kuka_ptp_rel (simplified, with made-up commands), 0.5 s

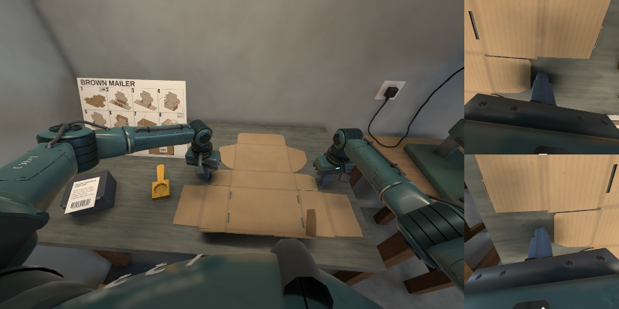R joints 56 10 -47 37 42 -82 -2, 599 -191 12, 0 0 -100, -34 94 0, 0. L joints 65 37 -89 74 74 -71 43, 514 234 12, 0 0 -100, -5 100 0, 0. Torso joints 378. Base. Head 15 46. Camera 105 21 588, 67 18 -72, 26 -96 0

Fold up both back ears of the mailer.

R: PTP_REL {A1 -1.32, A2 0.33, A3 -0.18, A4 4.50, A5 -0.56, A6 -1.87, A7 2.89}
L: PTP_REL {A1 0.37, A2 -0.91, A3 0.31, A4 1.05, A5 -0.40, A6 -0.80, A7 1.98}
